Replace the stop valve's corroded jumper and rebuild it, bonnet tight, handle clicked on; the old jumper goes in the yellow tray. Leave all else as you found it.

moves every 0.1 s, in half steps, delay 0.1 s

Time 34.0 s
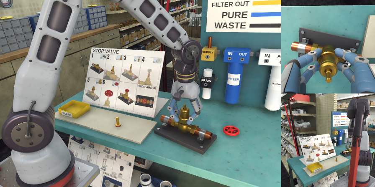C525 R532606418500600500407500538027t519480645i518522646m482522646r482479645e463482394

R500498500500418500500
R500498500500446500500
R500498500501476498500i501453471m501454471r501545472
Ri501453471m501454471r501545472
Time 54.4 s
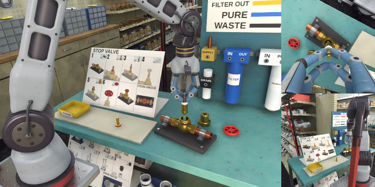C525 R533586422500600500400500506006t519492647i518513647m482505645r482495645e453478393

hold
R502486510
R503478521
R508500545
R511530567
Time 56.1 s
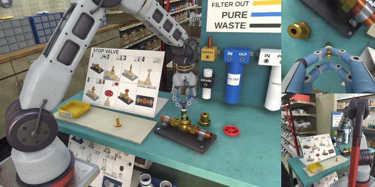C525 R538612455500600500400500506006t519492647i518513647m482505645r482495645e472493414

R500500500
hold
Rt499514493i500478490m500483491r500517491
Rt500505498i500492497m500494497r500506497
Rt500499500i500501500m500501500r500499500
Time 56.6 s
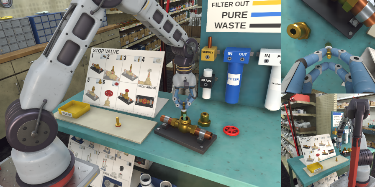C525 R538612455500600500400500506006t519491647i518513647m482505645r482495645e472493414

hold
R500500500i500501500
Rt500500499m500501500r500500499
R500496500t500498500i500502500m500502500r500498500
R500482500t500493499i500506499m500507500r500492500
R500462500t500489499i500509499m500511500r500488501
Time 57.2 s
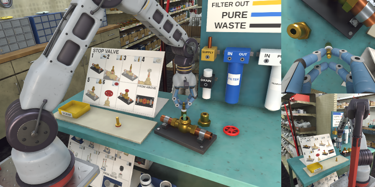C525 R538612455500600500400500506011t519489647i518516647m482508646r482493645e472493414

R498444495t500492500i500506500m500510501r500489501
R496436485i500502500m500507501
R493444453i500499500m500504501
R489460420i500498500
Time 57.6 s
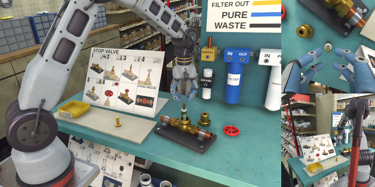C525 R538600452500600500400500506028t519479647i518522647m482519646r482481646e466487408

R485474400r500499500
R484488398
R484504406
R486518421
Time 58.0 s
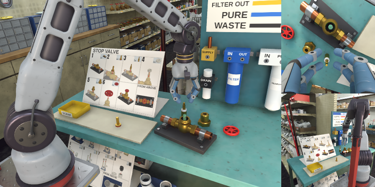C525 R535595434500600501400500506026t519479647i518521647m482520647r482480646e461482399

R493530453
R498534481
R499532497
R500522500
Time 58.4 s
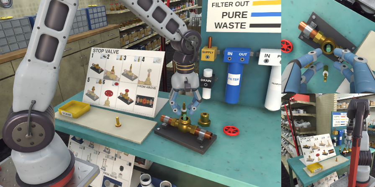C525 R533601423500600500400500506026t519479647i518521647m482520647r482480646e460481395

R499512502
R500504500
hold
hold
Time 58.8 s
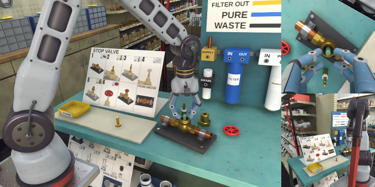C525 R533604422500600500400500506026t519479647i518521647m482520647r482480646e462482396

Rt500502500i500498500m500498500r500501500
Rt500505500i500495500m500495500r500505500
Rt500505500i500495500
Rt500505500i500499500m500495500r500505500
Rt500505500i500500499m500495500r500505500
Rt500503500m500495500r500505500
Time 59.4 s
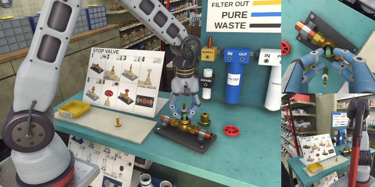C525 R533604422500600500400500506020t519484647i518520647m482515647r482485646e462482396

Rt500500499m500495500r500505500
Rm500495500r500505500
Rm500495500r500505500
Rm500495500r500505500
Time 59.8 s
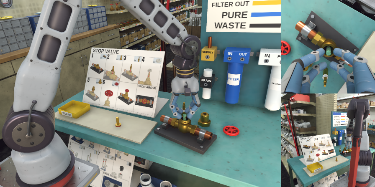C525 R533604422500600500400500506020t519485646i518520646m482510647r482489647e462482396

Rt500499500m500495500r500505500
Rt500505498i500492497m500492496r500508496
hold
R500490500i500492498
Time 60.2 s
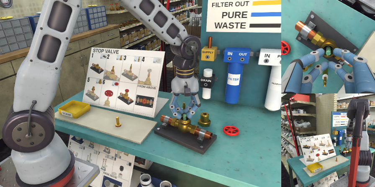C525 R533604422500600500400500506018t519486646i518519646m482506647r482494647e462482396

R500480500t500503499i500494499m500492496r500507496
R500466500t500504499i500495499m500491496r500509496
R500458500t500505499i500494498m500490495r500510496
R500462500t500506498i500493497m500488494r500512495
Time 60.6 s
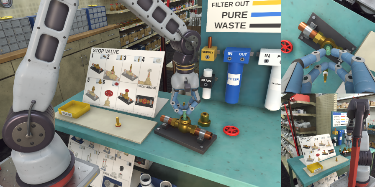C525 R533598423500600500400500506009t519489645i518513645m482506646r482494646e460481395

R500476500t500506498i500491497m500486494r500513494
R500488500t500507497i500489496m500485493r500515493
Rt500508496i500488495m500484492r500516492
Rt500509496i500487494m500483491r500517491
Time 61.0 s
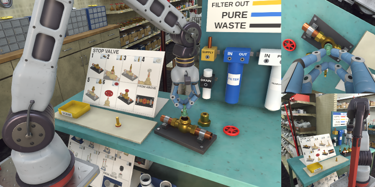C525 R533594422500600500400500506007t519490645i518513645m482505646r482494646e457480394

Rt500510496i500486494m500481490r500519491
R497498501t500511496i500485494m500480490r500520490
R483492508t500512495i500484493m500479489r500521489
R464486516t500513494i500482492m500477488r500522488
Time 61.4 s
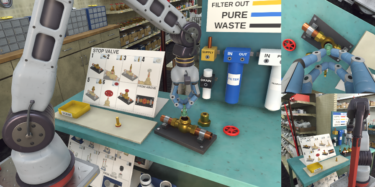C525 R532594423500600500400500506007t519490645i518513645m482505646r482495646e457479394

R436490528t500513494i500480491m500476487r500524487
R412496536t500514493i500479490m500475486r500525486
R399502541
R396506542
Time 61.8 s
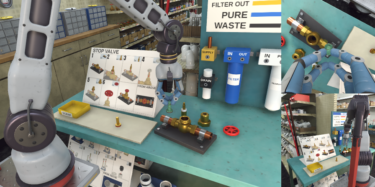C525 R514592431501600500400501506006t519490645i518513645m482505646r482495646e444475394

R396508542
R396508542
R398508543
R398508543
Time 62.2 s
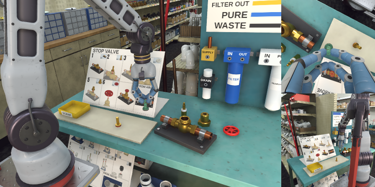C525 R492594440501600500400501506006t519490645i518512645m482505646r482495646e433472393

R398506543
R396506542
R398508543
R398508543501500503500
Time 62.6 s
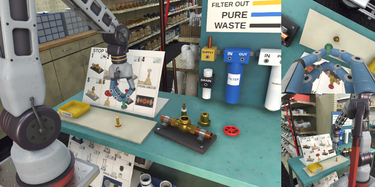C525 R470595450501600500400501506006t519490645i518512644m482505646r482495646e425471392

R398506543
R398506543
R397508545
R397508545
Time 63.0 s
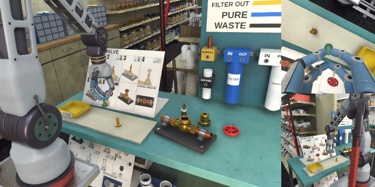C525 R448597460501600500400501506006t519490645i518512644m482505646r482495646e421471393

R397506545
R397506545
R399508546
R402512545
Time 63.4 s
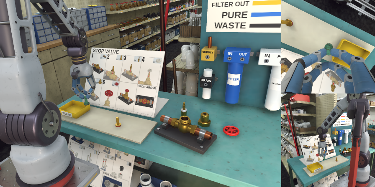C525 R426598469501600500400501506006t519490645i518512644m482505646r482495646e417472399

R413516539
R430522531
R458524520
R480522510
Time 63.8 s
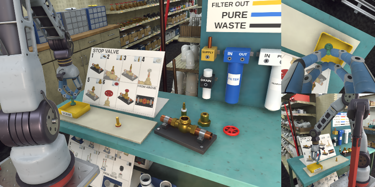C525 R411603476501600500400501506006t519490645i518512644m482505646r482495646e414474407

R492514503
hold
hold
hold
R502516501
